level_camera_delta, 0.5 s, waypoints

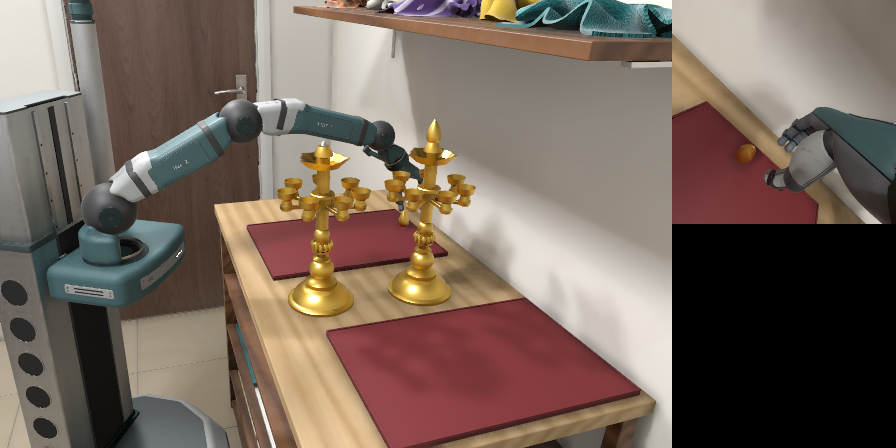R 220 534 1422, 1 100 1, 92 -1 38, 41, tips 15 19 124, 21 75 125, 4 75 125. Base. Camera 619, 1 39 92, 100 -3 0

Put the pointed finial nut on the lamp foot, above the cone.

R492525527499495500499t500500500i500500500m500499500 B500500500
